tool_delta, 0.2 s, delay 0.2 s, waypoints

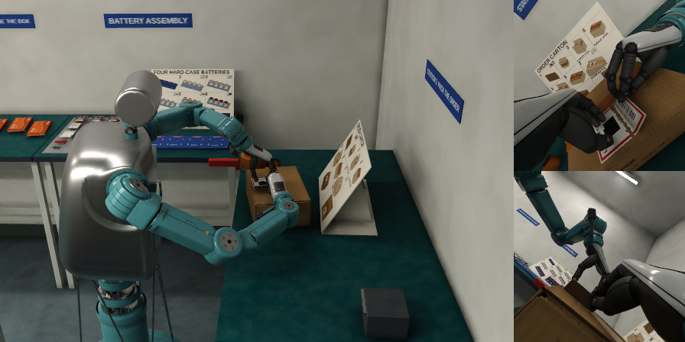R 38 938 1772, -14 50 85, -7 -87 50, 0, tips 15 41 124, 21 49 125, 5 51 126. L 7 943 1837, 0 100 1, -99 0 -13, 26, tips 15 -26 125, 21 -67 125, 4 -67 125. Base. Camera 1066, -1 45 90, 100 1 0

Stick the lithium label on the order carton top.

R500500500500500500500t507534483i497478488m500487492 L500500505500500500500t500501500i500500500m500500500 B500500500
